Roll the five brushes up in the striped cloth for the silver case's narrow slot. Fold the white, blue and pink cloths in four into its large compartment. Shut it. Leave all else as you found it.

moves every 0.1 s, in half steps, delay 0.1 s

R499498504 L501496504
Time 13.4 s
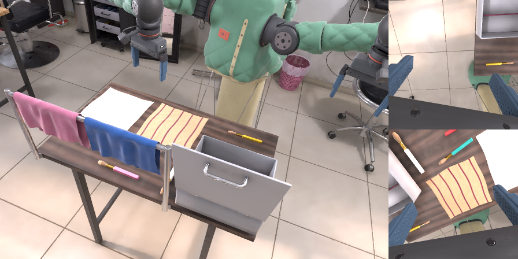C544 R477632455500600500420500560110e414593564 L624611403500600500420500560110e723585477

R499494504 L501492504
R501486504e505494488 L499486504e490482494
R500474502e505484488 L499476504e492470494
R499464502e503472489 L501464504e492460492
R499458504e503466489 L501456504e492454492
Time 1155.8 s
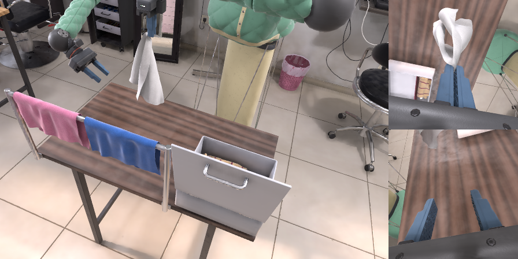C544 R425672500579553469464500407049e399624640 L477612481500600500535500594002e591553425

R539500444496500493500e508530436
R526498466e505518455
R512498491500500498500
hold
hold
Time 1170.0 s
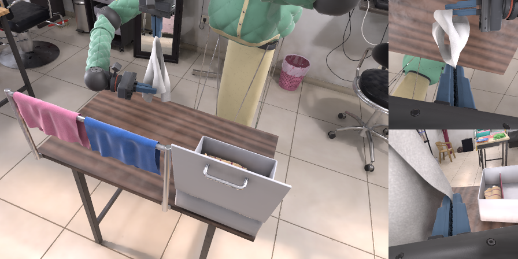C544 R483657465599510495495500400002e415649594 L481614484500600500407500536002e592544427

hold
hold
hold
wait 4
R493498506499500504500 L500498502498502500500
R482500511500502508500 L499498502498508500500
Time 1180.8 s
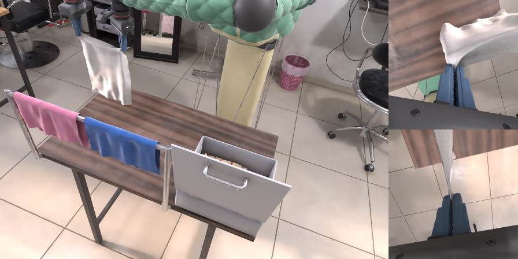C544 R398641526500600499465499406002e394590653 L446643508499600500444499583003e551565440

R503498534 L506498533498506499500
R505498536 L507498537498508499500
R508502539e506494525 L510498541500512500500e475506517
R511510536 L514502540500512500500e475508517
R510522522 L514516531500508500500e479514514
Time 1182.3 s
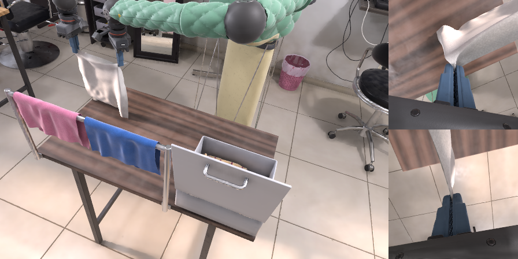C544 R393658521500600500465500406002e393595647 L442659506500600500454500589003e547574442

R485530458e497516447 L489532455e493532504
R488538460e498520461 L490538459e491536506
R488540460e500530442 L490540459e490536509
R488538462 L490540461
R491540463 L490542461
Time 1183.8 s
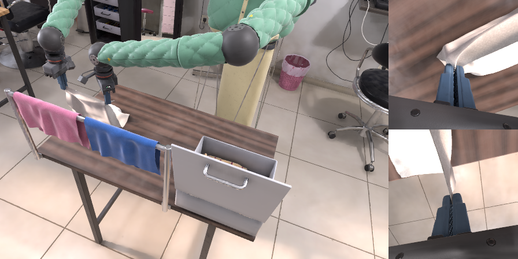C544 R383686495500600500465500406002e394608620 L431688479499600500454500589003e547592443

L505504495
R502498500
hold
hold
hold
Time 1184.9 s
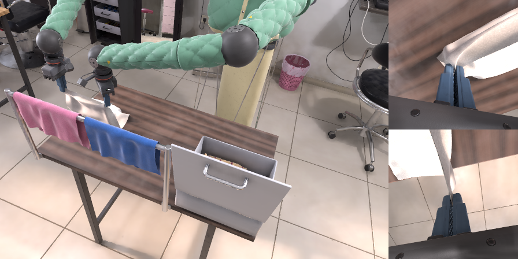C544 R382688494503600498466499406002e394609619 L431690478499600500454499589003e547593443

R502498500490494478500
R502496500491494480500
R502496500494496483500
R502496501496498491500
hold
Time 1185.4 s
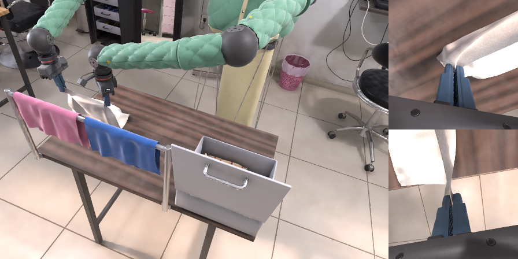C544 R382688493520598492469499405002e395611621 L431690478499600500454499589003e547593443

hold
hold
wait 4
R505484505500502502500 L509486502500500498500
R507474511501502504500 L510474508500502498500
R510462514502502508500 L514464513500504498500
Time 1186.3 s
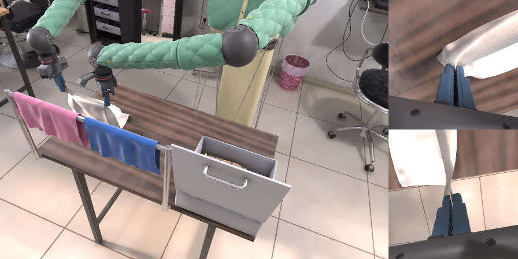C544 R383687494520598492469498405002e395611622 L431690478499600500455499589003e547592443

R511456520504502509500 L515456517500504500500
R514450523504502509500e496480501 L518450520500506500500
R517446527505502511500e495476505 L519446526500508498500
R517438535505504513500e495474512 L521440534500508498500
R519438541508504515500e496478517 L523438540500508498500
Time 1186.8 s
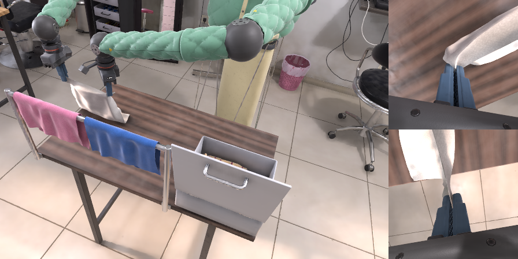C544 R385677499512599494467499405002e393605628 L434679483499600500460500592003e549586441

R520434545508504515500e496474517 L524436544500508500500
R520436546505504513500 L524436545500508500500
R523436550504502509500e500490508 L525436549500506498500e489472507
R524436554e501480537 L526434553e488468511
R526436560e501472545 L525434558e485470512
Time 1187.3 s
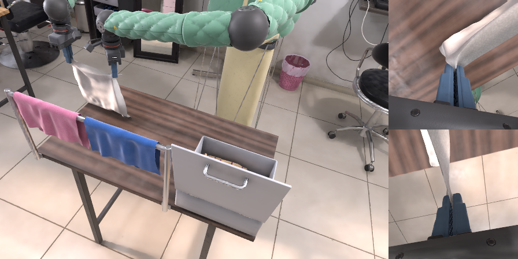C544 R390661510500600499464499407002e392598638 L438663494499600500467500594003e550577440

R527436563 L528436563e485474512
R529438565 L529438565e485478512
R529442565 L531444564e485480512
R529452567 L529454565e481480515
R530464569 L529466567e479488516
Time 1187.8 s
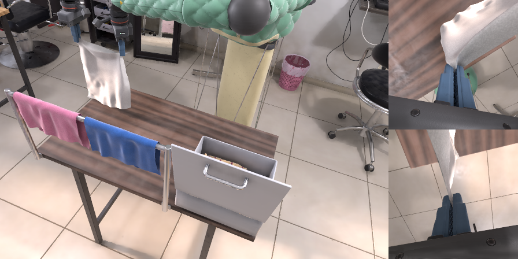C544 R396646527499600499464499407002e394590654 L444648511499600500467500594003e548567442

R530476569 L530478569e474496519
R530486571 L532488570e474498519
R531494575 L533496574
R534496578 L534498578
R535496580 L535498580
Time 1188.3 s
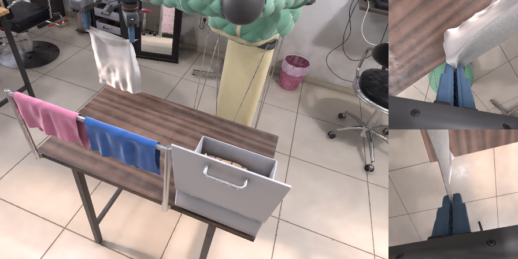C544 R403641545499600500464499407002e398586672 L451643529500600499467500594003e543563446

R535498580 L535498580e464504528
R534498578 L534498578e462504530
R534500576 L533500574e466506527
R532510570 L530514571e461514533
R529524565 L529528565e461522533
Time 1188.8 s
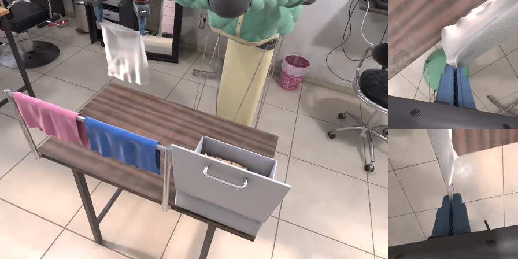C544 R411641566499600500464499407002e407582692 L459643550500600500467500594003e535562452

R524540552 L524542552e466532527
R518550537 L517550535e472538521
R510550516 L510550516e484538510
R507548502 L507548502e491536504
R503546497 L503548497e493532504
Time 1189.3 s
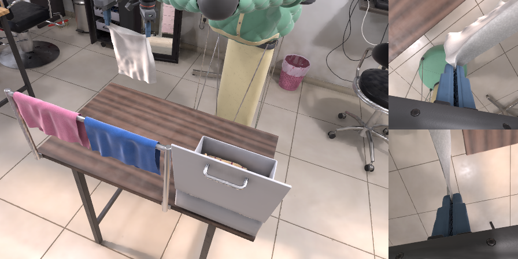C544 R415652577500600500464500407002e413580702 L463653561500600500467500594003e529568458

R503540495e490508486 L501542496
R501536496 L501538496
R500530494 L500532492
R500528494 L502530491
R500518492 L502520491
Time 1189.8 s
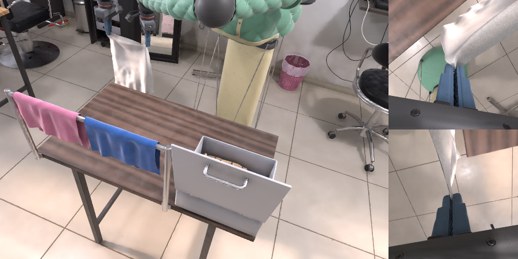C544 R415663576500600500465500407002e412582700 L463665560500600500467500594003e528573458

R503508495 L503510495
hold
hold
R502496501
hold
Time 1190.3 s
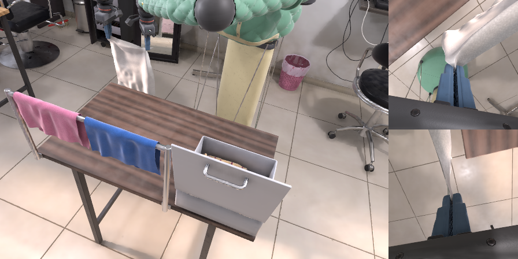C544 R415666575500600500465500407002e411583698 L463668559500600500467500594003e528575458

hold
hold
hold
L504498499
hold
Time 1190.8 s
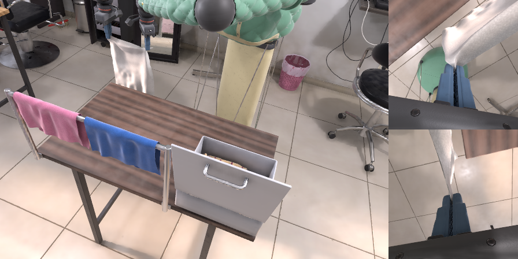C544 R414666575500600500465500406002e411583698 L463668559500600500467500594003e528575458

hold
hold
hold
hold
hold
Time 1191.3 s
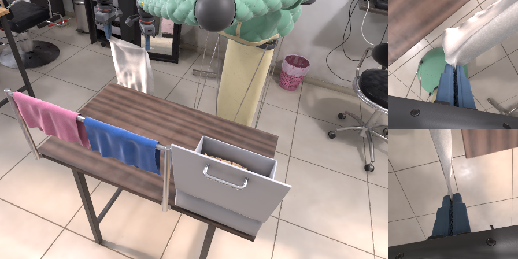C544 R415666575500600500465500406002e411583698 L463668559500600500467500594003e528575458

hold
R502498500 L502498500
R500500492500500498500 L500502492
R496504484 L498504484
R492508475500500498500 L494508475
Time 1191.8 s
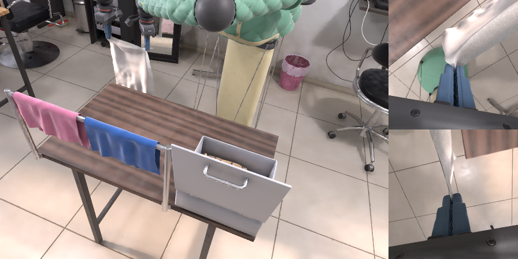C544 R414666575500600500465500406002e411584698 L463668559500600500467500594003e528576457

R490510469497500497500 L492510469
R489512464497500497500 L488512462
R485516458497500497500 L487514456
R484518453499500494500 L486518452
R483518449499500494500 L485520448
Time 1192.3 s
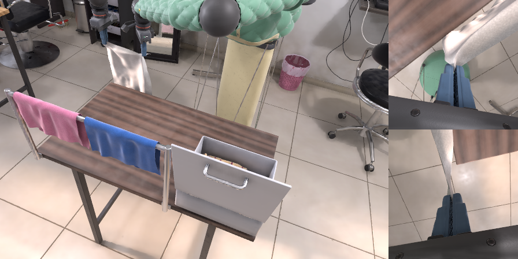C544 R411670566504600498465500406002e406587690 L459672550500600500467500594003e532578454

R483518449 L482520447
R481518449 L484518446e514514488
R481518449e477518442 L484520446e510512491
R483518449 L484520446e509516494
R482518447 L482520447e512522491
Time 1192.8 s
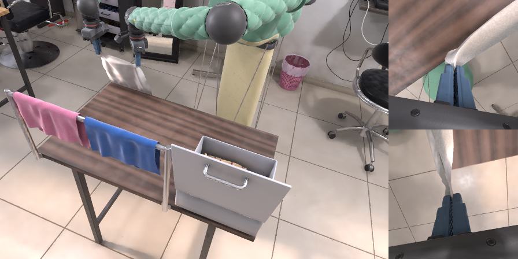C544 R406676552507600498465500406002e401593677 L454678536500600500467500594003e537581450

R480518447 L484520446e509522494
R480518447 L484520444e509522494
R480514447 L481516443e509518494
R482514447 L482516445e505516497
R480514447 L484516446
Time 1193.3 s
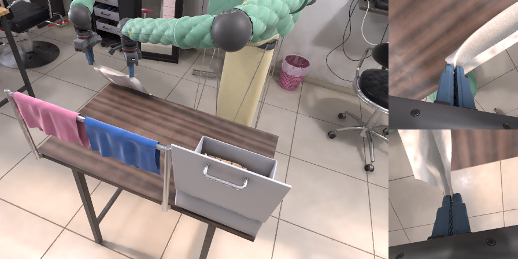C544 R400682538507600498465500406002e397598662 L448684521500600500467500594003e541584447

R480512447 L484514444
R480512445 L481514443
R480510445 L482512445
R482508447 L483508442e502514500
R482504447e494514436 L483504442e500512502
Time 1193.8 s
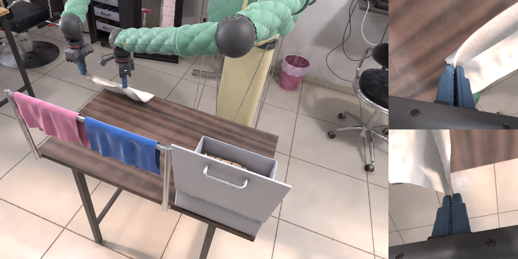C544 R395687523507600498465500406002e394603648 L443688507500600500467500594003e544587445

R481502449e496510437 L482502447e496514501
R481498451 L483502451e495516505
R485500456 L486502454e493516506
R486498462 L488500460
R487498466 L491498463
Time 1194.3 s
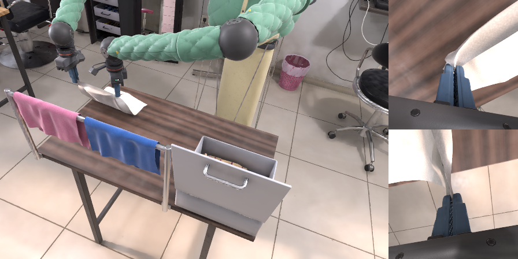C544 R390688509507600498465500406002e393605635 L438690493500600500467500594003e545588443

R491496471 L492496469
R492496475 L493496473
R493496481 L496498478
R497496486 L498498484
R498496492
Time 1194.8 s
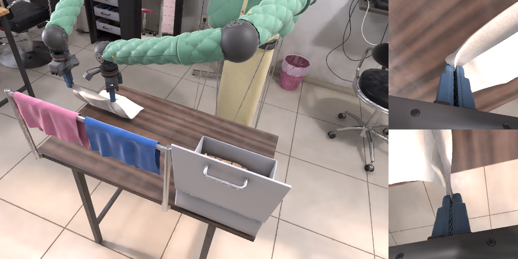C544 R387689502507600498465500406002e393606627 L435690485500600500467500594003e546589443

hold
hold
R503496503
hold
R500496502 L504496499
R495496495498498500500 L499496496500498500500
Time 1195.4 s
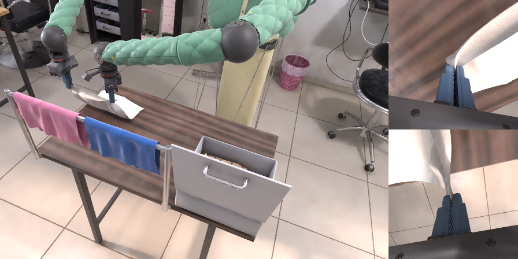C544 R386689500507600497465500406002e393607626 L434690484500600500467500594003e546589443

R486496487498496500500 L492498492
R478498479500494498500 L485498489500496500500
R473498474500492498500 L481498488500496500500e471512522
R472498472498492499500 L479496489500496500500
R471496474498492500500 L479496489500496500500
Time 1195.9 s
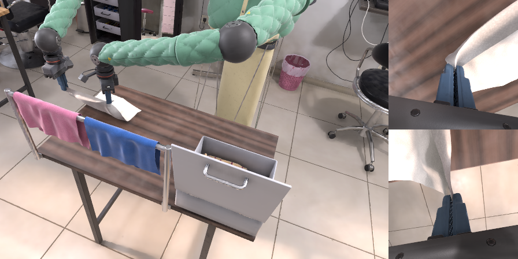C544 R382689496508600497469500405002e394607621 L431691482500600500464500593003e544590444

R473496474498492500500 L481498488500494500500
R475496473498492500500 L483496490
R480496480 L485496491498496499500
R486496487498496500500e504502466 L490496494
Re503504470 L497496497500498500500
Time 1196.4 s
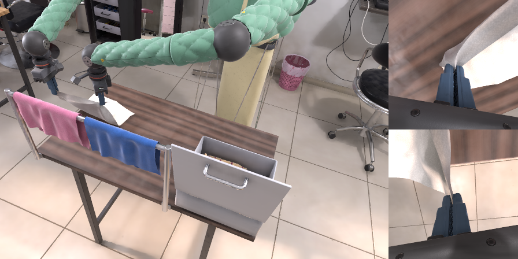C544 R375689489510599496475499403002e395609614 L425691479500600500461500592003e541591447

R498494500500500500500
hold
hold
hold
hold
R506496509497500503500 L509498504498500500500
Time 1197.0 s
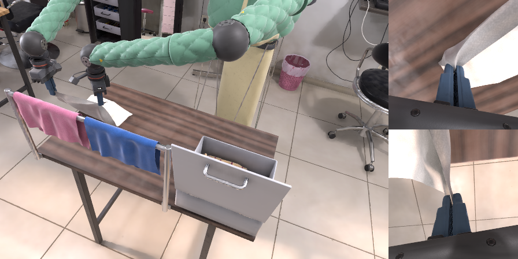C544 R374689488510599496476498403002e395608613 L424690479499600500460500592003e540591448

R513496519493500504500 L514500507496500501500
R518496530491500506500 L517500510492500502500
R523498535489498507500 L520502513490500502500
R527502541487498507500 L523506517490500502500
R527504543485500508500 L523510517490500502500
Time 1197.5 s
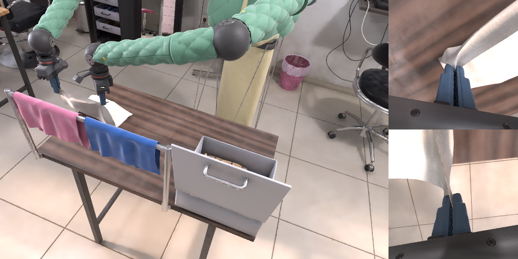C544 R377690493506599490477492403002e394608622 L426691481498600496460503592003e541590447

R527504541486500510500 L520512515490500502500e490504509
R529506542486500510500e503500553 L521514517490500502500e484504510
R527510541485498508500 L520512515492500502500e485506512
R524510539484500508500 L519512516492500502500
R527516541484500510500 L519516516492500502500
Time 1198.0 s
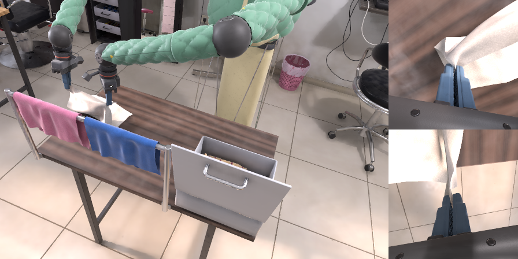C544 R384692504499597477479477405002e394607639 L431695485495599488460509591003e541588447

R526520539484500510500 L519516518490500502500
R526522537484500510500 L519516516490498502500
R523524535485500508500 L517516516492498502500
R521522532487500507500 L514516513494500501500
R517518527489500507500 L511512510494500501500
